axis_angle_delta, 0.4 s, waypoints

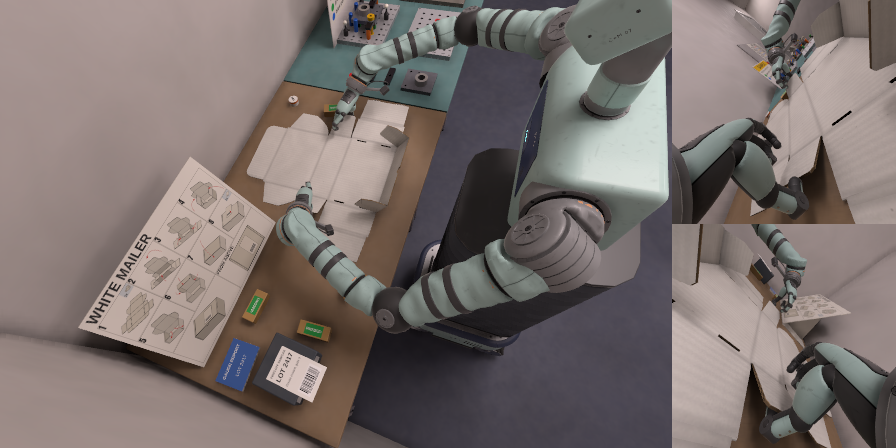R 565 -180 36, 19 24 -95, 30 91 29, 29, tips 14 11 91, 13 68 92, 5 37 62. L 565 111 37, 19 -24 -95, -31 91 -29, 29, tips 14 -11 91, 13 -68 92, 5 -36 63. Base. Camera 228 515 896, 25 -38 -89, -93 -34 -12

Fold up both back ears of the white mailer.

right position: 0.0 0.0 0.0; gripper: 3.0; thumb: -0.1 -0.1 0.0; index: 0.0 0.0 0.1; middle: 0.0 0.0 0.1
left position: 0.0 0.0 0.0; gripper: 3.0; thumb: -0.1 0.1 0.0; index: 0.0 0.0 0.0; middle: 0.0 -0.1 0.0
base: 0.0 0.0 0.0
